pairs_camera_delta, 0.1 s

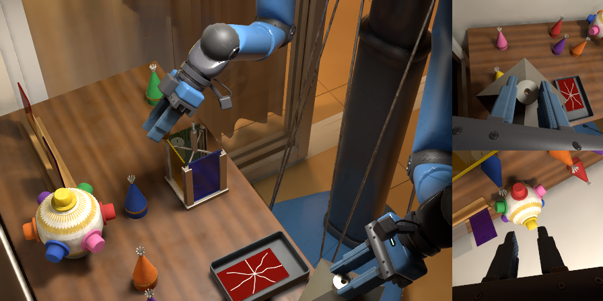R -147 -41 1356, -61 77 20, 35 48 -80, 30. L 184 201 1038, -70 56 45, -16 -74 66, 31. Base. Camera 1233, 0 -67 -75

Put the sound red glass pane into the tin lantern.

R: position x=-50 y=-18 z=+18 rotation rx=+22.0 ry=-11.6 rz=+2.5 | L: position x=+0 y=+0 z=+0 grip=-31 | base forward=+0 left=+0 turn_left=+0.0
